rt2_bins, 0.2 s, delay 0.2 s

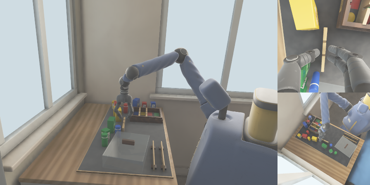R 696 -10 87, 0 0 -100, -86 -51 0, 23, tips 0 -24 176, 15 22 178, -15 22 178. Base. Camera -17 1051 672, 47 -83 -30, -86 -50 4

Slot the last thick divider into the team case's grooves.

0 128 127 123 128 128 128 215 128 128 128 128 128 128 128 128 128 128 128 128
